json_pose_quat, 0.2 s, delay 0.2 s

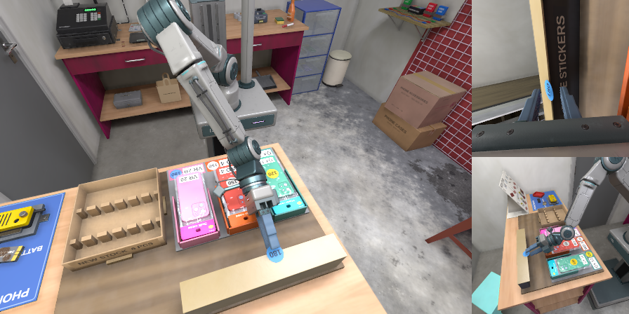R 719 -35 94, 91 2 -41, -41 -1 -91, 32. Base. Camera 899 -163 595, -67 18 -73, 26 96 -1
{"arm": {"position": [0.719, -0.035, 0.094], "rotation": [0.390, -0.600, 0.585, -0.381], "gripper": 0.032}, "base": [0.000, 0.000, 0.000]}

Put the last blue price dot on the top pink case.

{"arm": {"position": [0.724, -0.035, 0.092], "rotation": [0.389, -0.601, 0.584, -0.383]}}
